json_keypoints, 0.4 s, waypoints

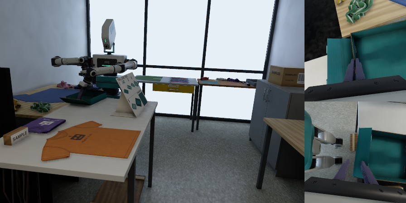R 331 -101 86, 4 26 -97, 99 -14 0, 46. L 623 -84 33, 6 -42 -90, -98 13 -13, 5. Base. Camera 2278 708 480, -96 -11 -24, -12 99 4
{"right": {"points": [326.0, -132.1, 201.6, 298.2, -96.8, 85.6, 363.3, -105.7, 85.9]}, "left": {"points": [615.4, -33.2, 141.8, 611.0, -82.3, 31.7, 635.2, -85.5, 34.9]}, "base": [0.0, 0.0, 0.000]}

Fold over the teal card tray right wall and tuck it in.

{"right": {"points": [325.1, -132.1, 202.7, 297.1, -97.1, 86.6, 362.5, -105.6, 87.0]}, "left": {"points": [615.4, -33.7, 141.3, 612.3, -83.0, 31.3, 635.9, -85.9, 34.6]}}
